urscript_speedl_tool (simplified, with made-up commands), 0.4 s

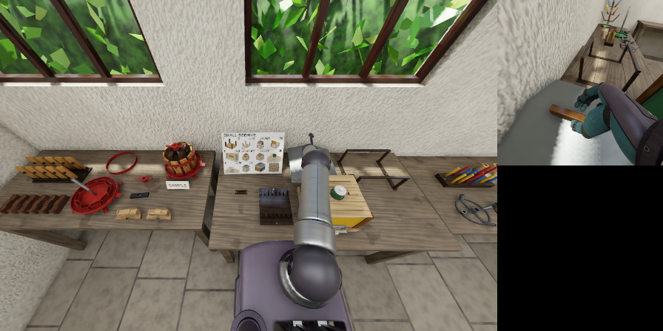R 460 860 755, 2 87 50, 100 0 -4, 26, tips 15 26 125, 24 67 125, 6 67 125, -10 40 66, -21 39 59. Base. Head 0 52. Camera 1760, 0 79 61, 100 0 0

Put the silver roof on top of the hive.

speedl(in_tool([-0.017, 0.000, 0.028, 0.00, 0.00, 0.00]), a=5)
rq_move(186)
set_thumb([0.000, 0.000, 0.000])
set_index([0.000, 0.000, 0.000])
set_middle([0.000, 0.000, 0.000])
set_ring([0.000, 0.000, 0.000])
set_little([0.000, 0.000, 0.000])
set_base([0.000, 0.000, 0.000])
set_head([0.00, 0.00])
